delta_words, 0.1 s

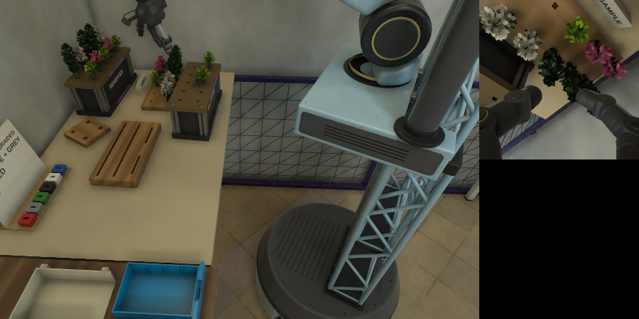R -285 523 1140, 16 98 15, -60 -3 80, 41, tips 0 -33 175, 30 125 157, 0 31 178, -30 124 157. Base. Camera 1521, 0 70 71, 100 0 0

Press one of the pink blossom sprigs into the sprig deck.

R left 31 down 23 away 34 tipleft 1 close 1t500500500i500500500m500500500r500500500 B500500500
